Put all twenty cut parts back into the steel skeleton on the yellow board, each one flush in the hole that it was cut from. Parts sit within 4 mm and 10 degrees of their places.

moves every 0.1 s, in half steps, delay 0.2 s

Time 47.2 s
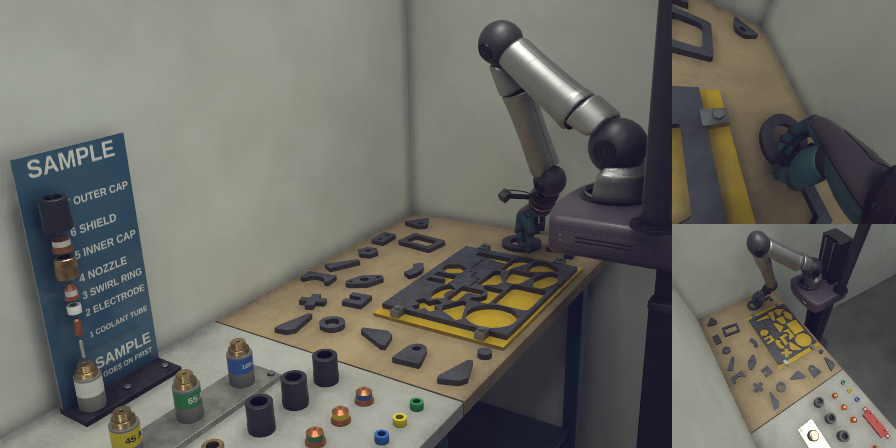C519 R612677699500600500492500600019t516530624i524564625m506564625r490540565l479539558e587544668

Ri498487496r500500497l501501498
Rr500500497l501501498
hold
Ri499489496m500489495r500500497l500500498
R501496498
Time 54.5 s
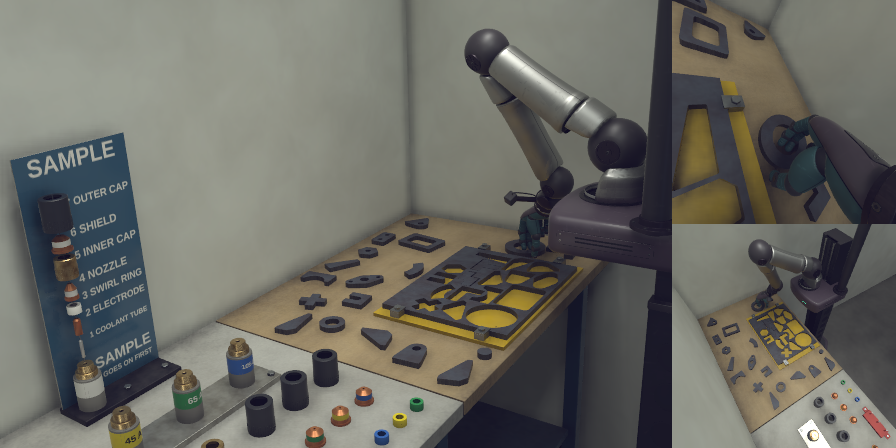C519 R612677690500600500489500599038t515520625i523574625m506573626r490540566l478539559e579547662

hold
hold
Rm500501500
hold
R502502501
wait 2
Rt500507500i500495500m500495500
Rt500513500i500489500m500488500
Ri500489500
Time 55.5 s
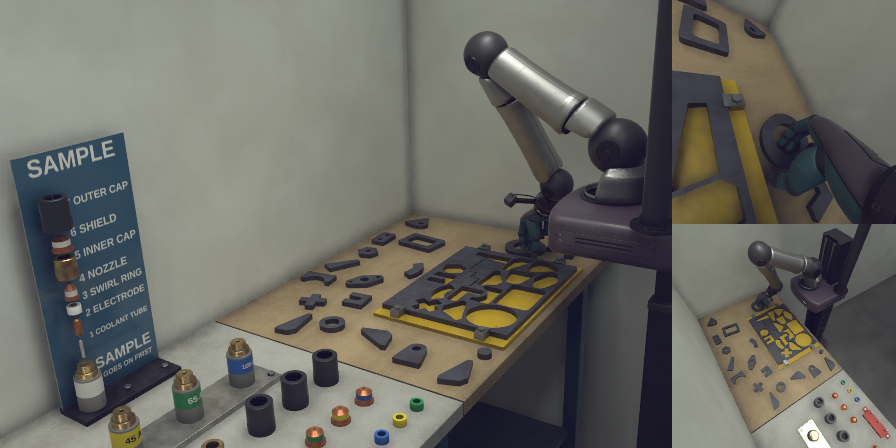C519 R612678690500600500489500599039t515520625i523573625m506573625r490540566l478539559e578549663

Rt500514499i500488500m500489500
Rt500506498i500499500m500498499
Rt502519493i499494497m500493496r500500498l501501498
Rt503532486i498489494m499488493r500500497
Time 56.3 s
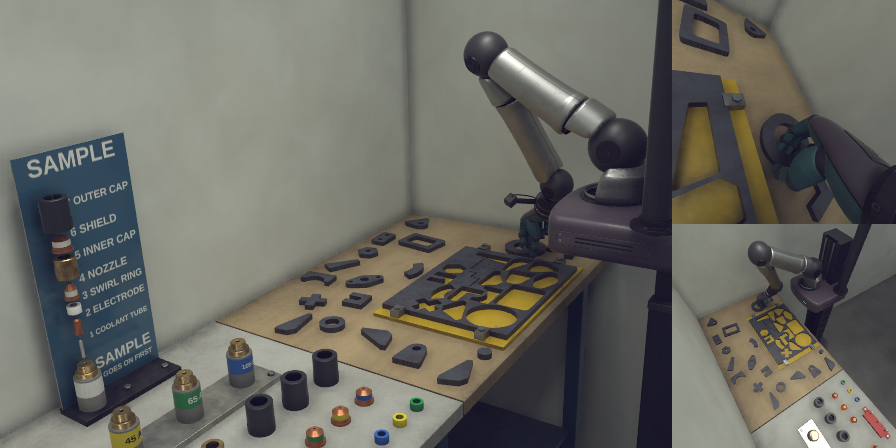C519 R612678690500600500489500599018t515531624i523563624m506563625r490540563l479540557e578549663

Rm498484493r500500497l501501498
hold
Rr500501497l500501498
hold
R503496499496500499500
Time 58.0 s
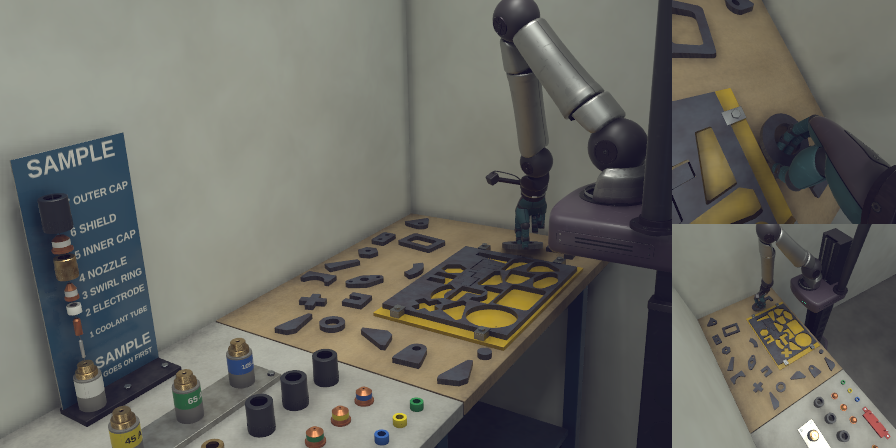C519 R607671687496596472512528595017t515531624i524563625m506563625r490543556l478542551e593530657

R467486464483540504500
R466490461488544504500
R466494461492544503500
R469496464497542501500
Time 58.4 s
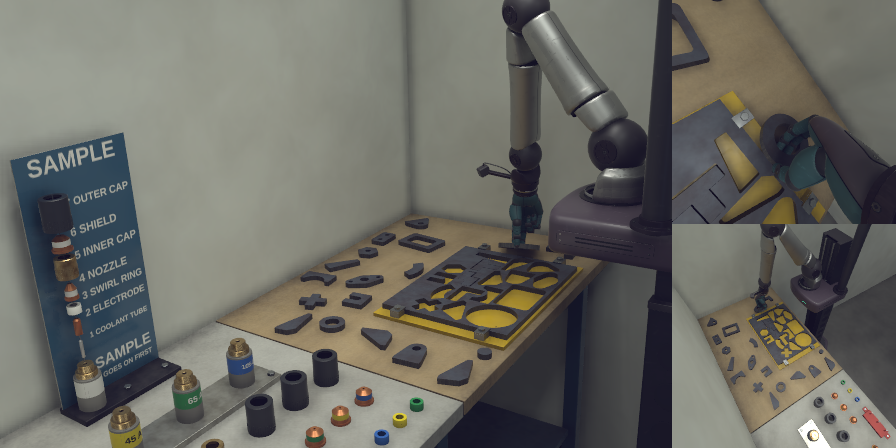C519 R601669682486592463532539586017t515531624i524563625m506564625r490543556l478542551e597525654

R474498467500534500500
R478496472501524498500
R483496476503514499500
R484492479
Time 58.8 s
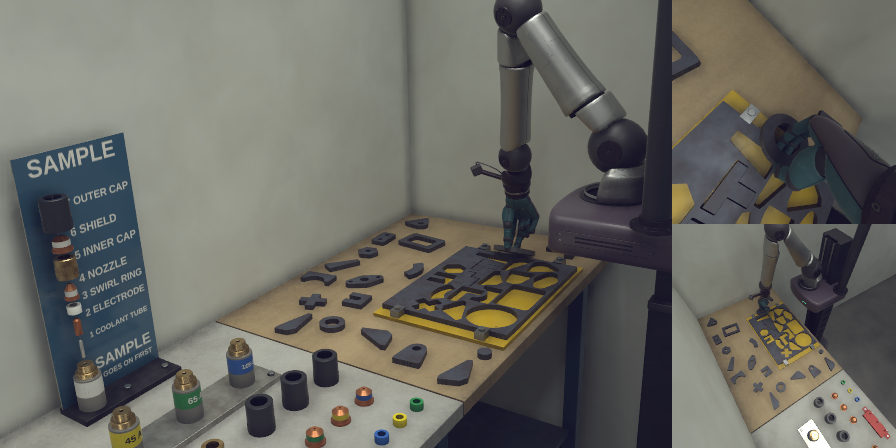C519 R596668677478591465549541577017t515531624i524563625m506564625r490543556l478542551e592525647

R487490478503502499500
R487488478503500497500
R486490475506500496500
R485494477508500495500
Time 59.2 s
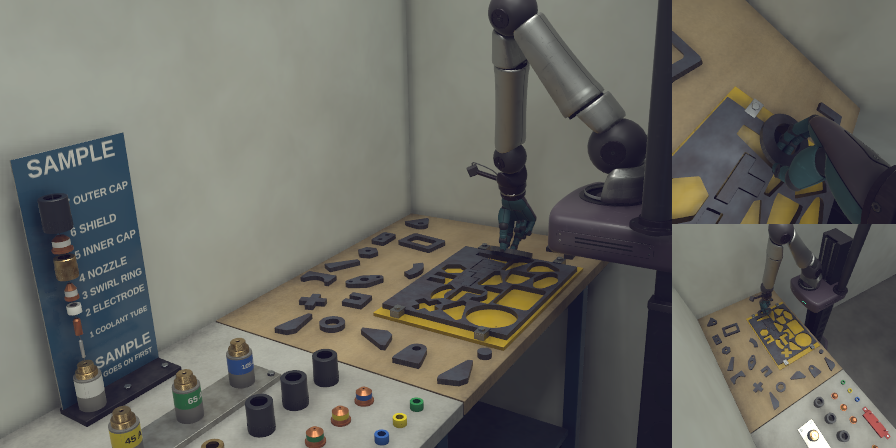C519 R592667672476592468554540574017t515531624i524564625m506564625r490543556l478542551e588525641

R485496477509500493500
R487500478512500490500
R487500478515500489500
R487504478516500487500
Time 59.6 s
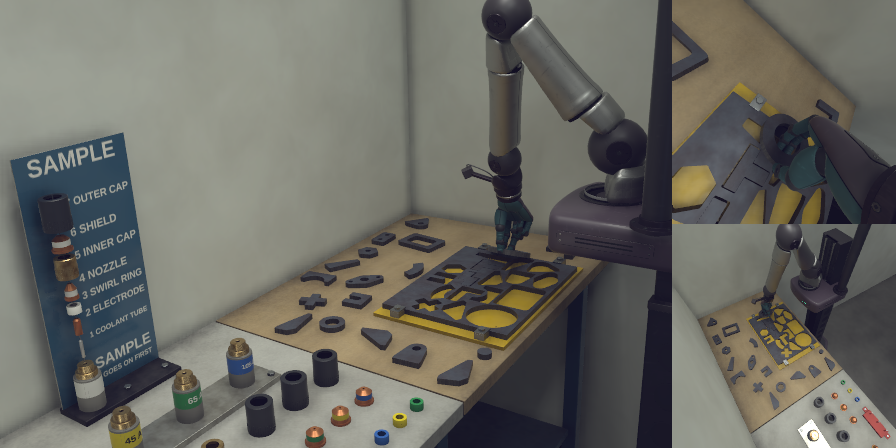C519 R590667669480594472556534576017t515531624i524564625m506564625r490543556l478542551e583526631

R487506478518500487500t503531486i498483494m499482492
R486508480518500487500
R486510480520498488500
R484510479520498488500
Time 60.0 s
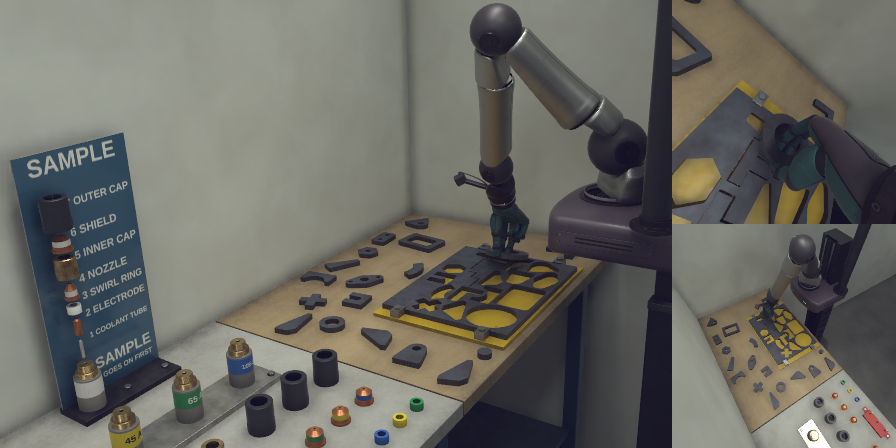C519 R588668666487597482558523578017t515531624i524564625m506564625r490543556l478542551e574532615

R485512477520498488500
R486510475517498489500
R487508478512498490500
R491504484508498495500
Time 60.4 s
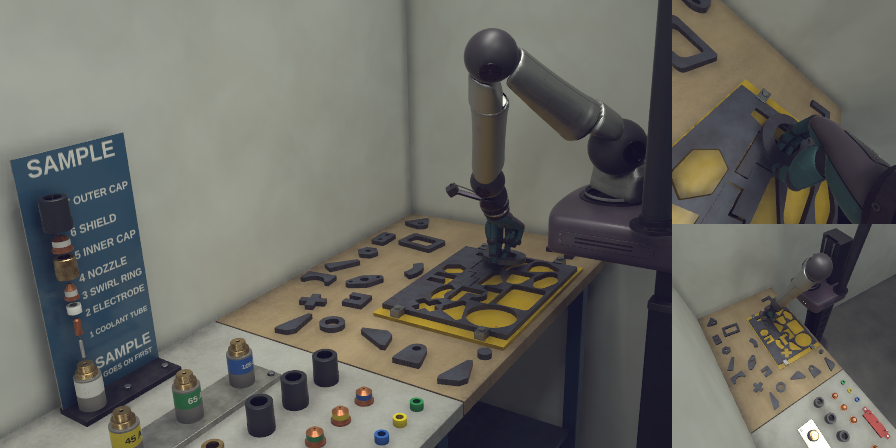C519 R585670663494599491558511581017t515531624i524564625m506564625r490543556l478542551e568542596

R498502493
hold
hold
hold
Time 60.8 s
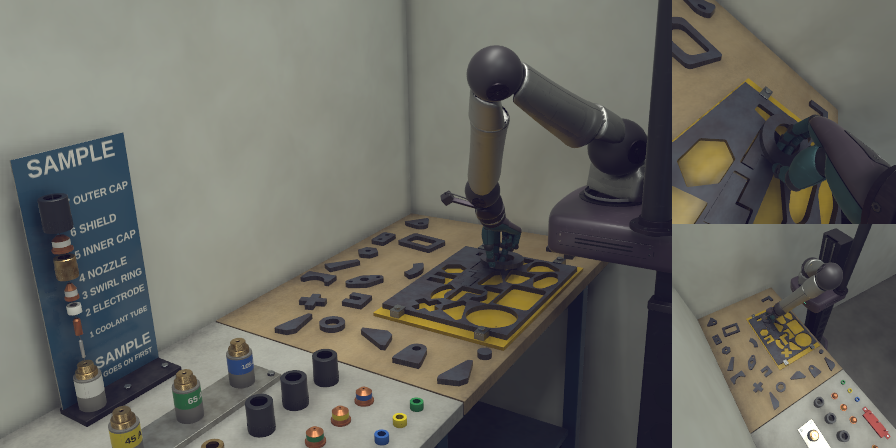C519 R583671660498600498558503582017t515531624i524563625m506563625r490543556l478542551e568548584

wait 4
R504498501
hold
hold
Re500490511
Re501482524
Re502476533
Re504476534
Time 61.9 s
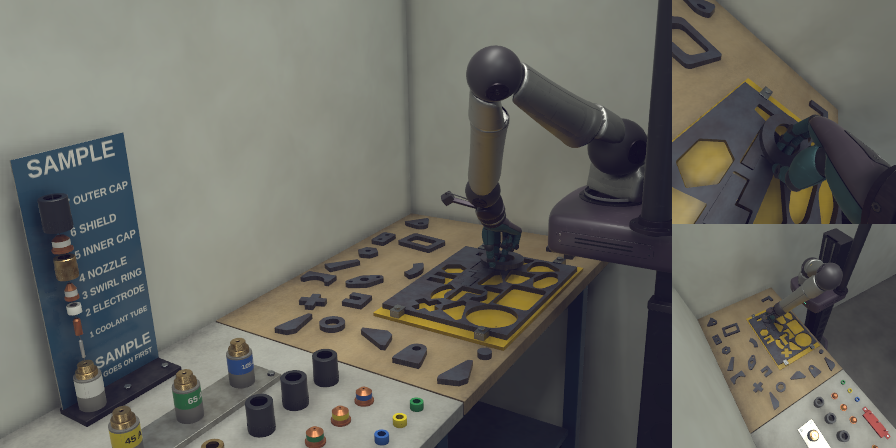C519 R584671660498600498558503582017t515531624i524563625m506563625r490543556l478542551e567548585

Re504476534
Re505478536
R501496498e506478534
R495494490497498501500
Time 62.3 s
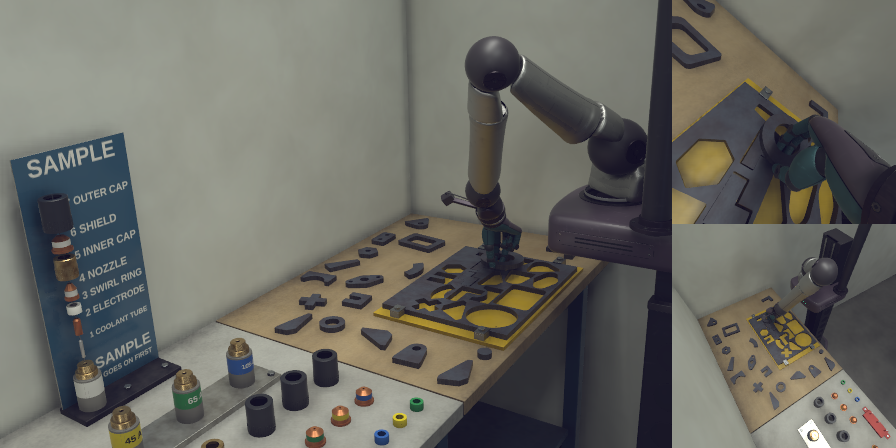C519 R584671660498600498558503582017t515531624i524563625m506563625r490543556l478542551e568544590

R489494479497496503500
R479494460497496503500
R470496444497494501500
R459496429500492500500
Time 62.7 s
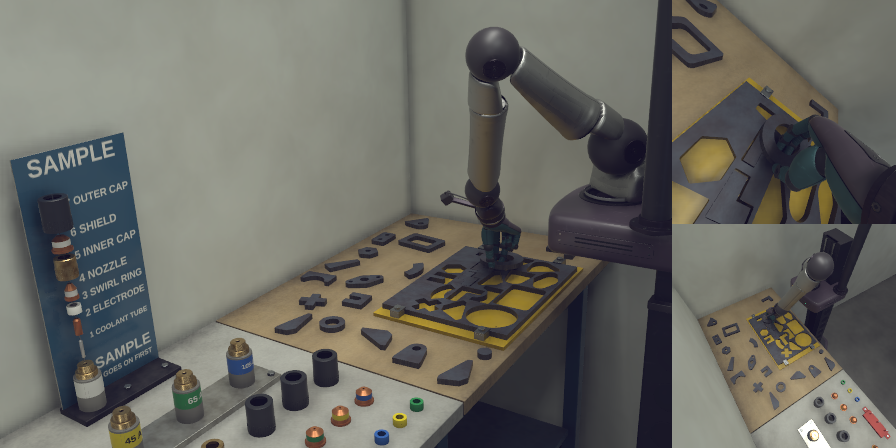C519 R583671659497600497557504582017t515531624i524563625m506563625r490543556l478542551e569541594

R452498418500488500500
R450498406500484500500
R454498397499478502500e543492437
R460498393499474502500e550490438
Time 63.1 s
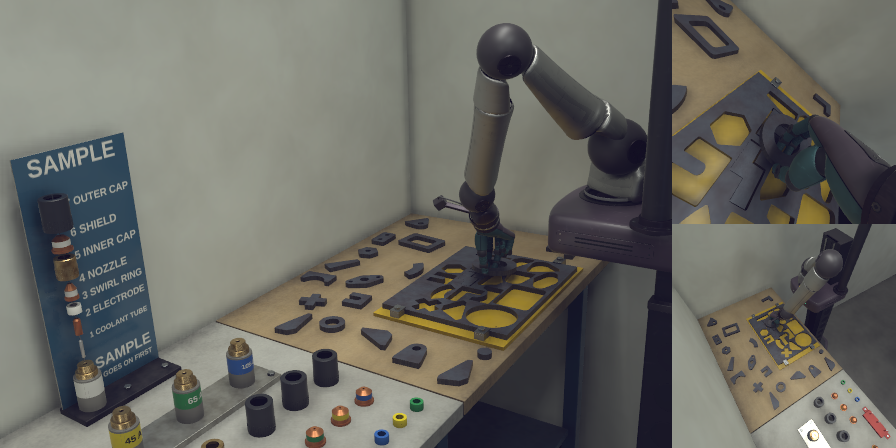C519 R576671648497600496553505584017t515531624i524563625m506563625r490543556l478542551e573539586

R467498389498470499500
R477498386498464499500
R487496384498458499500
R498496382499454502500
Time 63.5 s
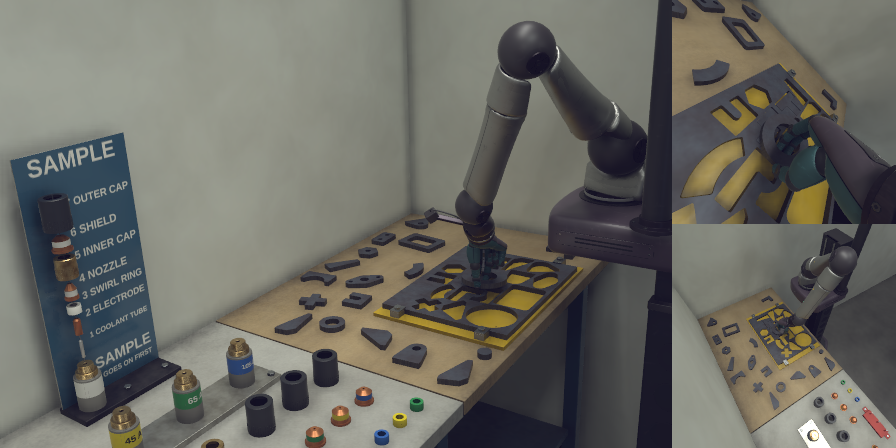C519 R569671632497600496543505590017t515531624i524563625m506563625r490543556l478542551e581538575

R507498385499452502500
R515498394500454500500e572496446
R517498404500458500500e564496460
R518498419500466500500e551494472
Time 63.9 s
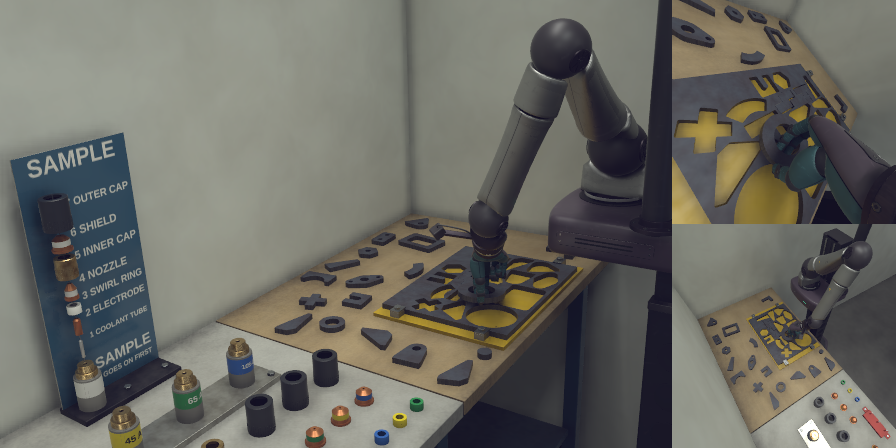C519 R567671610499600495516505599017t515531624i524563625m506563625r490543556l478542551e593537563

R516498431500476500500e542496480
R512498447498484499500
R509498460498490499500
hold
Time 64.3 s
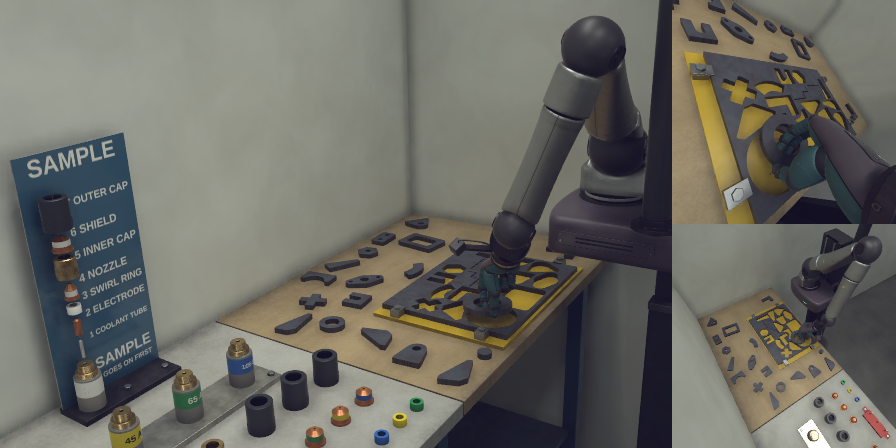C519 R569671596500600495496505600017t515531624i524563625m506563625r490543556l478542551e603536557

R504496491
hold
hold
R501498503
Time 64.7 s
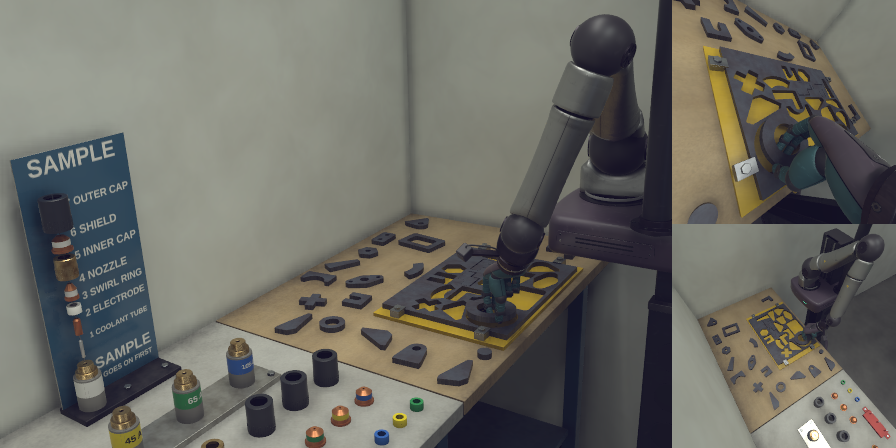C519 R570671589501600495490505599017t515531624i524563625m506563625r490543556l478542551e606535556

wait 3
R500498504
R499498504
hold
hold
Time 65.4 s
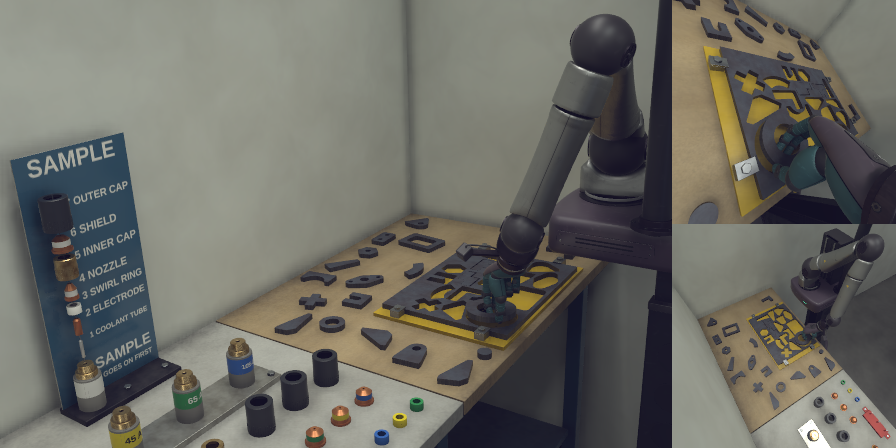C519 R570671589501600494490506599018t515531624i524563625m506563625r490543556l478542551e606535556

R501498503
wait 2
R501498496
R502500490
R502502488
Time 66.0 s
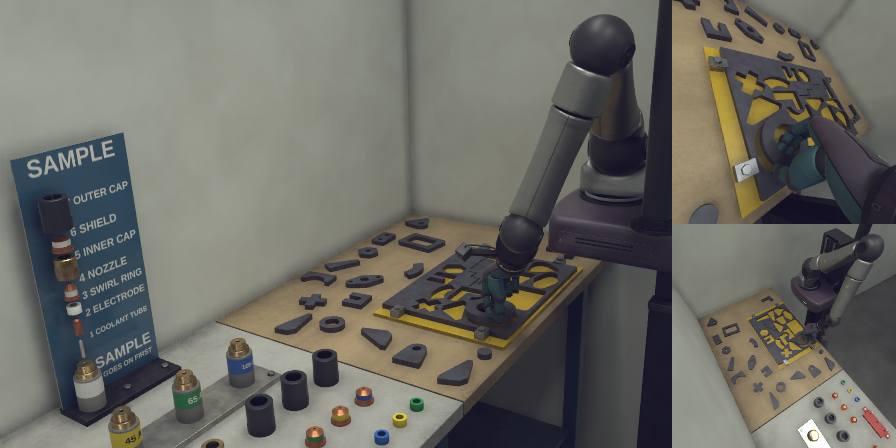C519 R570671590501600495491505599017t515531624i524563625m506563625r490543556l478542551e605535556

R502504490496498500500
R501504496491498501500
R502502501489500500500
R501500503492500499500i497482493
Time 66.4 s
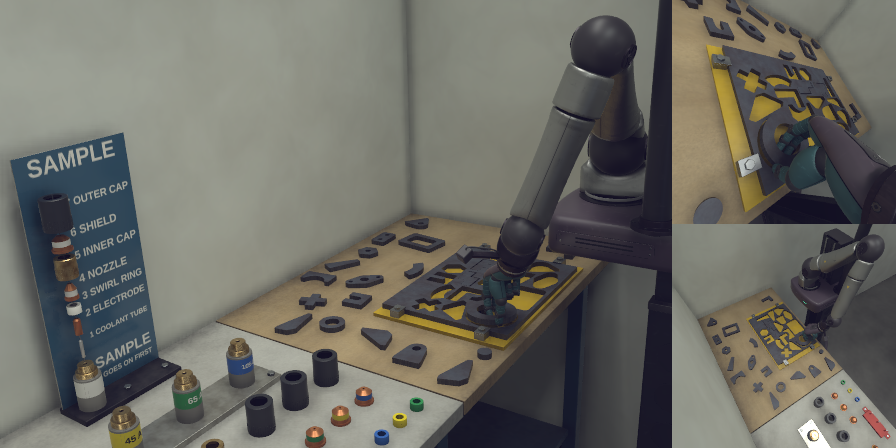C519 R570672588500600494490506599018t515531624i524563625m506563625r490543556l478542551e606536556

hold
hold
hold
hold
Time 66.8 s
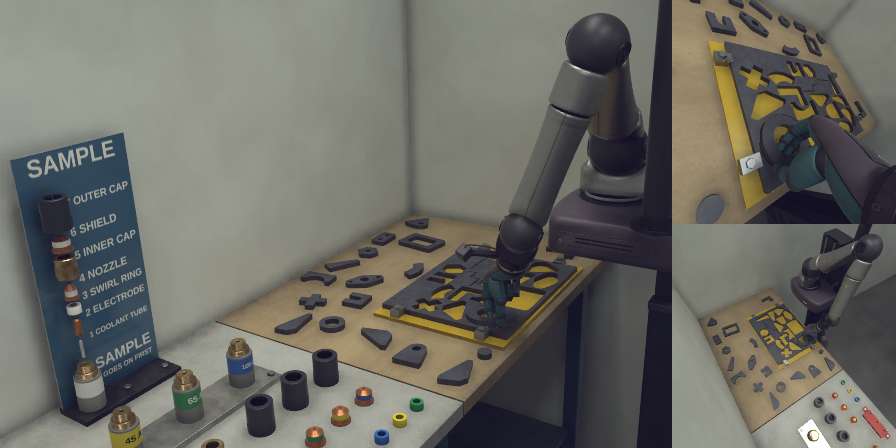C519 R570672587501599489490511599017t515530624i523563625m506563625r490543556l478542551e604535557

R501498503
R502500505
hold
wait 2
R502500501t502525491i499488496m500487494
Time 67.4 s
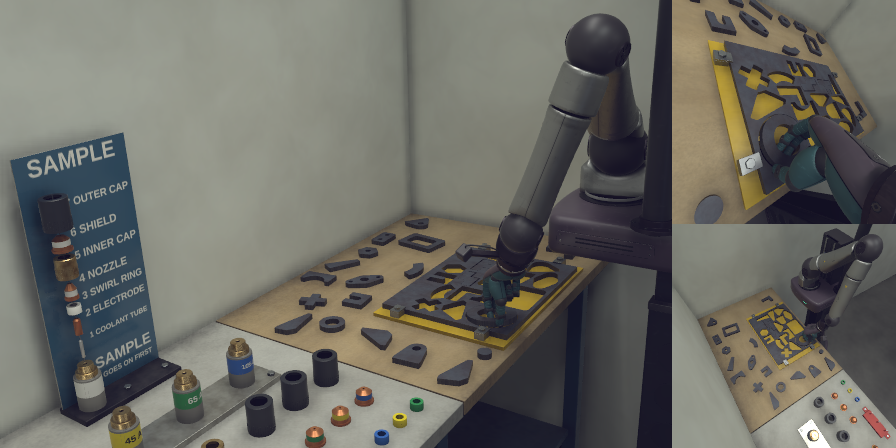C519 R570672588501599489490511599017t515530624i523562625m506562625r490543556l478542551e604535557

Rt501509498i500496499m500496498
R500498500t500499500i500501500m500501500
R499494502t500497500i500503500m499503500
R495480507t500496499i500505500m499505500
R489466517t500484499i500517500m500516500r500498503l500498504
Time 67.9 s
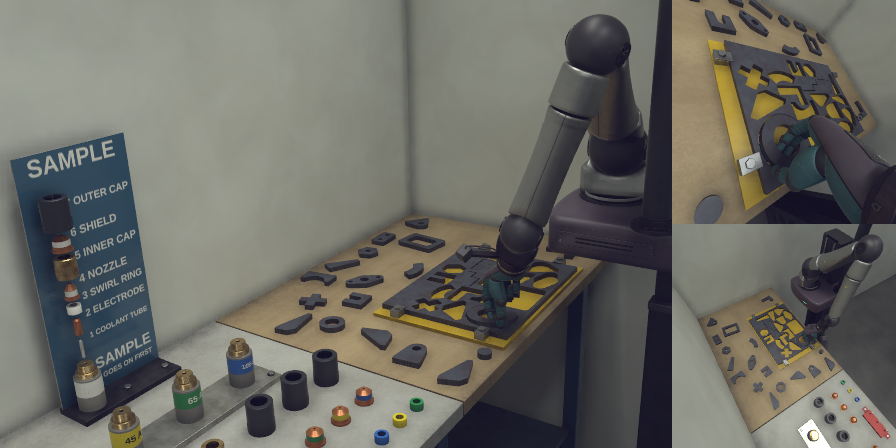C519 R570673588501599489490511599020t515528625i523564625m506564625r490543556l478542551e604535557

R467464541t500482500i500518501m500518500r500499503l500499503
R445472571500498500500m501514500r500498506l501498506
R422486597502494501500t500494500r500499504l500499503
R411494609504492501500l500500503
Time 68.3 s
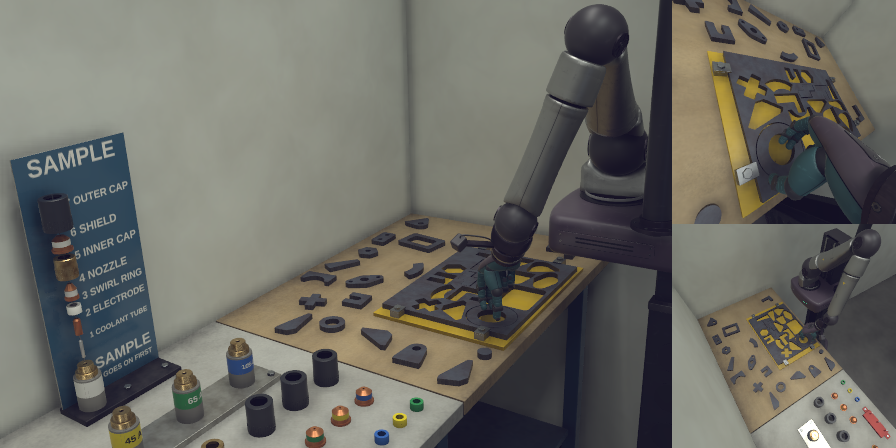C519 R567668592501599489490511599052t515513624i523581625m506580625r490542559l478540554e604532561

R406498616504492501500r500500502l500500502
R406498618506492502500r500500502e421522551
R405498620506492502500r500500502l501500502
R405498620506492502500r500500502
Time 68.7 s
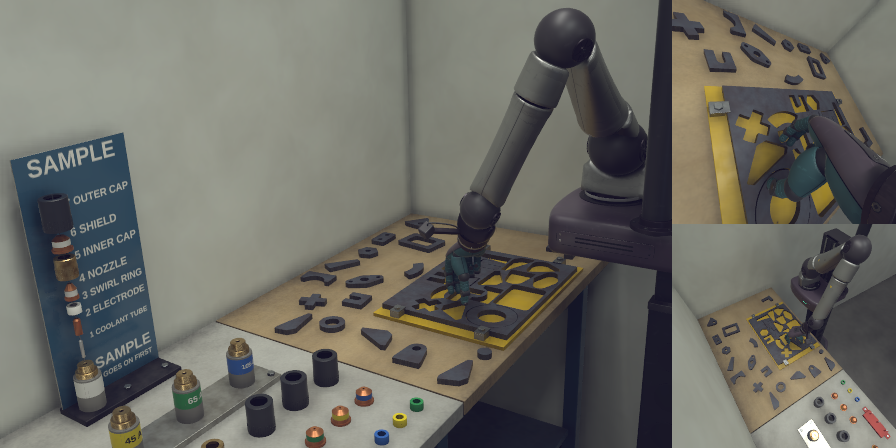C519 R552667610501600491486509599059t515510624i523583626m506584625r490541563l478540558e593533568

R405500620506492502500l501500501
R404500617504492501500
R406500618504492501500r500499501
R406498618504492501500
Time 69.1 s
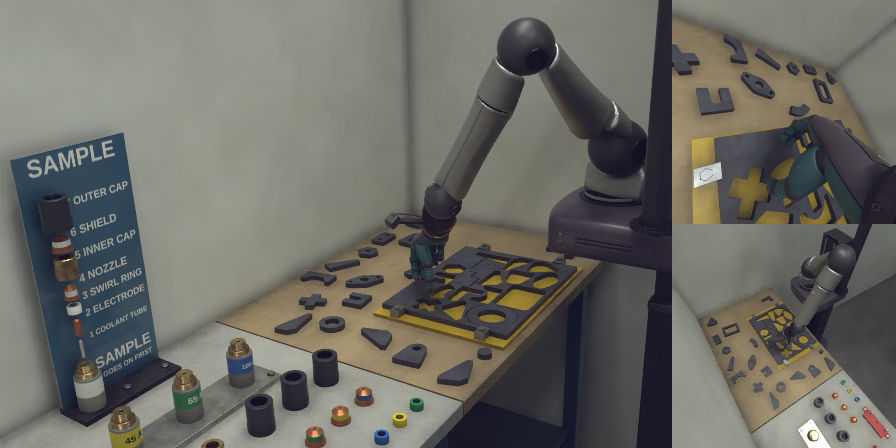C519 R535667630501600494481506598059t515510624i523583626m506584625r490541565l479540559e580537579

R406498618506492502500
R406496618505492504500
R406498618505492504500e454534598
R406498618505492504500
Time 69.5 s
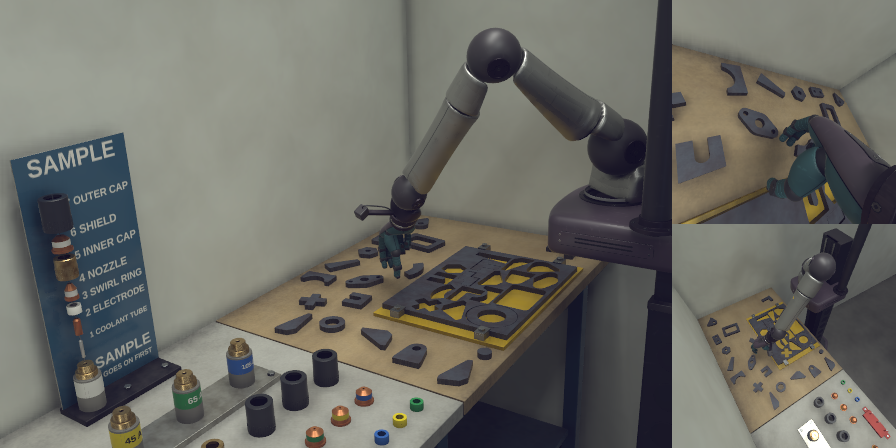C519 R521667648502600496477505597059t515510624i523583626m506584625r490540566l479539559e569541593

R406498618506492502500
R406500616506492502500
R414506606504492501500
R426516592503494503500
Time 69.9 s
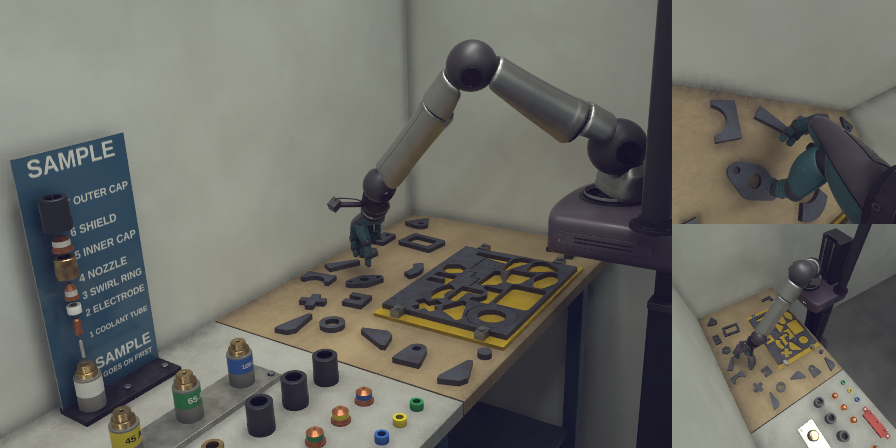C519 R502667671501600499472501596059t515510624i523583626m506584625r490540566l479539559e562547610

R452528563503494503500
R474534535
R491526512
hold
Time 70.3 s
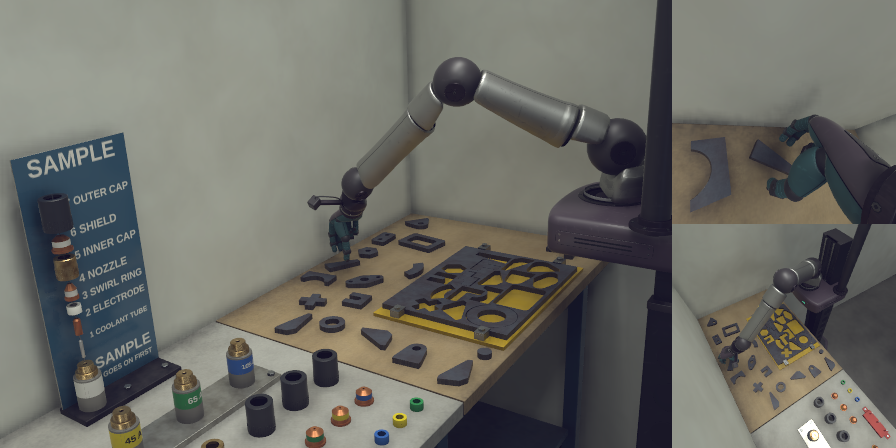C519 R490670686500600501468499595059t515510624i523583626m506584625r490540566l479539559e557557624

R502504501
hold
hold
hold
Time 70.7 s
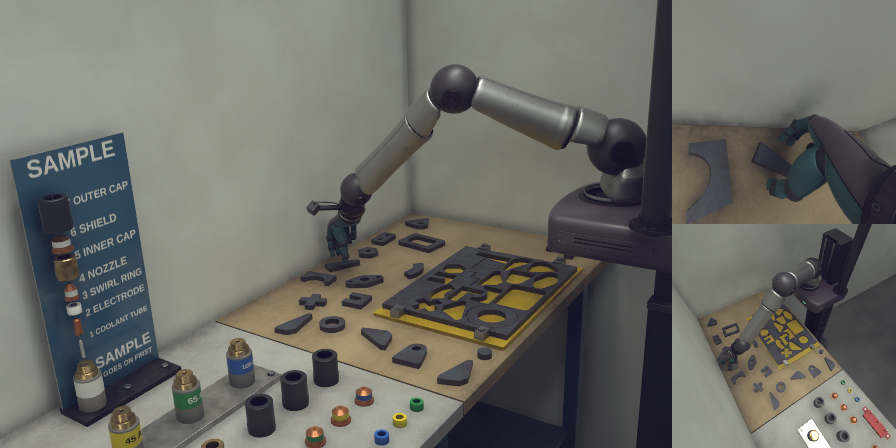C519 R489673687500600501467499595059t515510624i523583626m506584625r490540566l479539559e556561625

hold
hold
R505496498
hold
R503496497
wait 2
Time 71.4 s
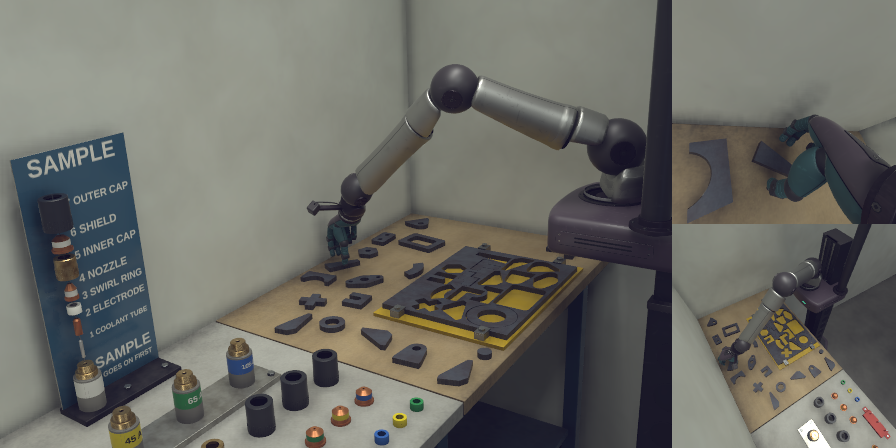C519 R490673686499600501467499595059t515510624i523583626m506584625r490540566l479539559e556560625

hold
R506518502502498501500t500507500i501495499m500494500
R506532502t500513500i501489499m500488500
R506530502i500488500m500488500
Rt500510500i500488500m500488500
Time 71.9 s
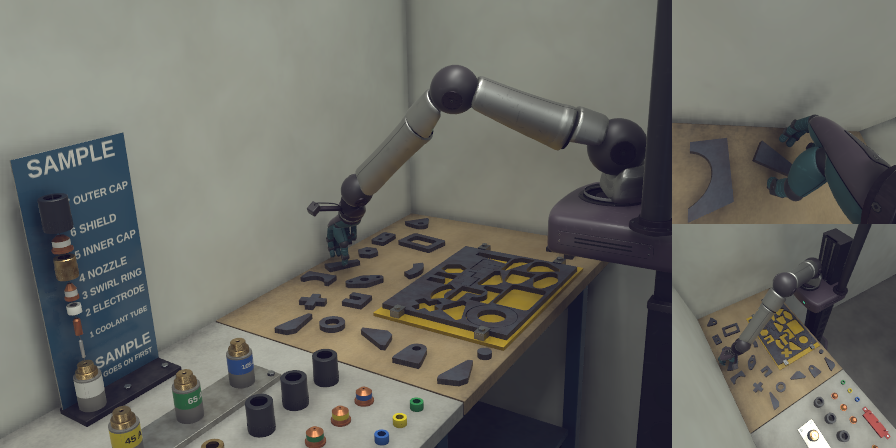C519 R490674686499600502467498594053t515513624i524580625m506580625r490540566l479539559e556561625

Rt500509500i500489500m500488500
R502496501t500509500i500488500m500489500
Rt500509500i500501500m500495500
Rt501504499i499498499m500498499
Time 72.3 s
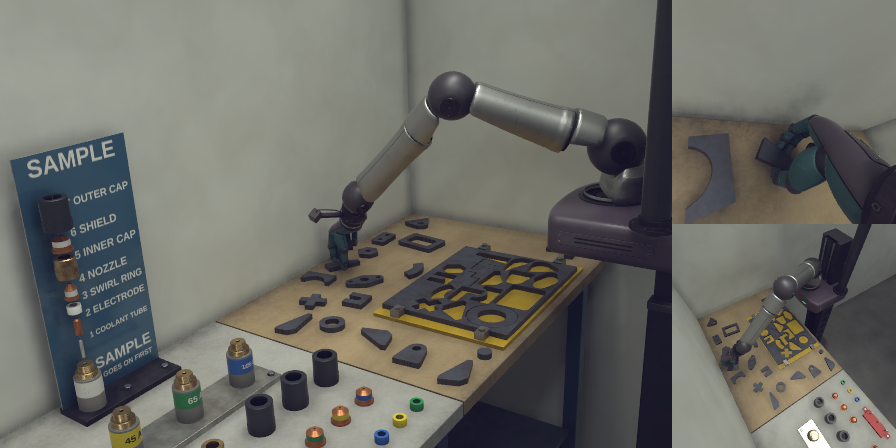C519 R490677686499600502467498594027t515525624i524567625m506566625r490540566l479539559e554564624

Rt502518494i498492497m499492496r500501498l500500498
R504496501t503529488i498483494m499485492r500500497
R504478501t504532487i498483494m499484492r500500497l500500497
R506458500499498502500t504533487i497481494m499482492r500500497
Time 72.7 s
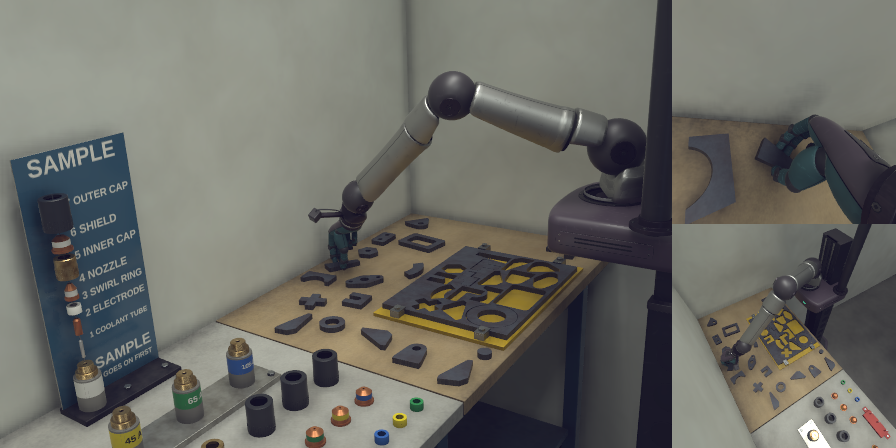C519 R490677686499600502467498594021t515528624i524565625m506563625r490540565l479539558e554564624

R517442500499486502500r500500497l501501498
R533442498500472500500r500500497l501501498
R553454497500454500500t504533485r500500497l500501498
R567470493498440499500
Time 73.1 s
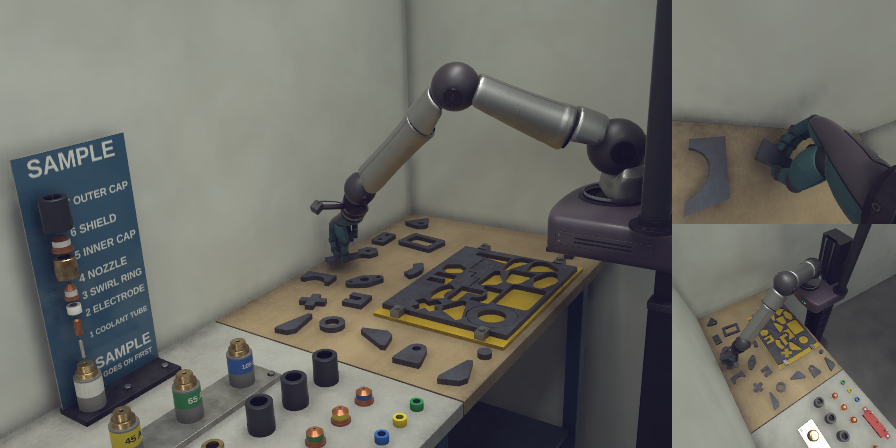C519 R491671686499600502463498593020t515528624i523564625m506562625r490540561l479540556e556559624

R579486494498432499500t504533486m499484492r500501497l500500498
R586494492498428499500
R593498491498428499500l500501498e532462534
R600496489498430499500e531468537
